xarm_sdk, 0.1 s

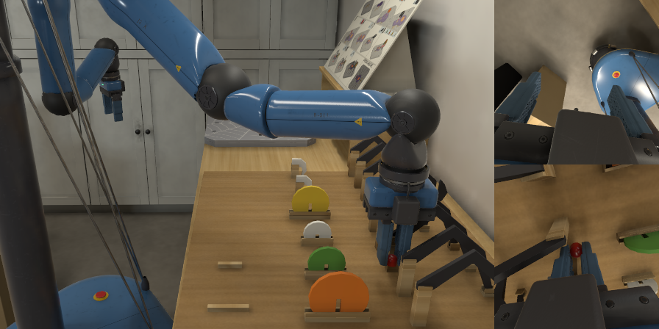R 319 -778 58, 0 0 -100, -82 57 0, 16. L 271 420 -7, 0 1 -100, 0 -100 -1, 94. Base. Camera -214 -1185 470, 50 77 -38, 84 -54 1
right.set_servo_cartesian([318.6, -778.2, 58.3, 180.0, -0.2, -125.0])
right.set_gripper_position(143)
left.set_servo_cartesian([270.6, 419.8, -7.4, -179.6, -0.1, -0.1])
left.set_gripper_position(850)
base.move(0.0, 0.0, 0.0)

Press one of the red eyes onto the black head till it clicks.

right.set_servo_cartesian([320.3, -771.5, 110.0, 179.8, -0.1, -125.0])
right.set_gripper_position(0)
left.set_servo_cartesian([270.7, 420.2, -7.4, -179.6, -0.1, -0.1])
